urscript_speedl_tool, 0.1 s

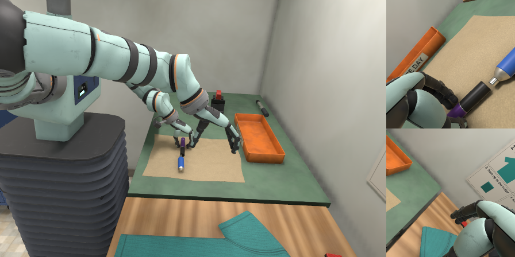R 69 320 494, 0 100 0, 100 0 -4, 81, tips 13 -10 103, 18 89 104, 3 90 105. L -6 522 796, 0 100 0, -100 0 -4, 24, tips 13 -21 105, 18 -58 106, 4 -58 106. Base. Camera 1357, 3 49 87, 100 -6 0

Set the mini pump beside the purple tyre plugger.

speedl(in_tool([0.000, 0.000, 0.000, 0.00, 0.00, 0.00]), a=5) # right
rq_move(0) # right
set_thumb([0.000, 0.000, 0.000]) # right
set_index([0.000, 0.000, 0.000]) # right
set_middle([0.000, 0.000, 0.000]) # right
speedl(in_tool([-0.001, 0.001, -0.043, 0.00, 0.00, 0.00]), a=5) # left
rq_move(178) # left
set_thumb([0.000, 0.000, 0.000]) # left
set_index([0.000, 0.000, 0.000]) # left
set_middle([0.000, 0.000, 0.000]) # left
set_base([0.000, 0.000, 0.00])
